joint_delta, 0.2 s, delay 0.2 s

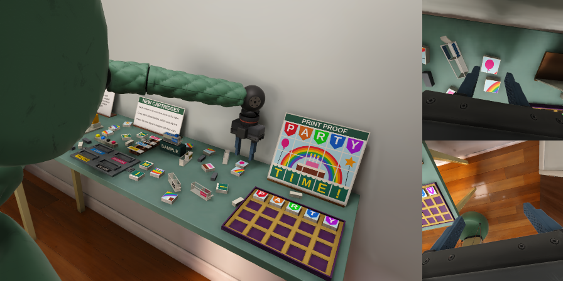R joints 119 68 -95 100 -76 109 -147, 697 -507 294, 0 0 -100, 0 -100 0, 110. L joints 104 31 -106 85 103 -82 46, 885 118 54, -1 -1 -100, -11 -99 1, 47. Torso joints 453. Base. Camera 56 -213 511, 79 45 -42, 52 -85 7

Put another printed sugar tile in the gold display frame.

L500502499500495499496500
